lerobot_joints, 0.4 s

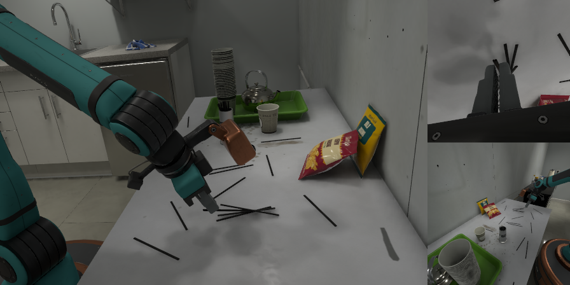R joints 0 -10 129 31 52 -59, 555 93 59, 21 40 -89, -69 71 16, 4. Camera 857 -414 431, -44 81 -38, 89 44 -11
{"j1.pos": -0.5, "j2.pos": -9.8, "j3.pos": 128.6, "j4.pos": 30.7, "j5.pos": 51.9, "j6.pos": -58.8, "grip.pos": 4}

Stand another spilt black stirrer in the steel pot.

{"j1.pos": -8.0, "j2.pos": -9.9, "j3.pos": 121.4, "j4.pos": 18.7, "j5.pos": 63.2, "j6.pos": -33.9, "grip.pos": 6}
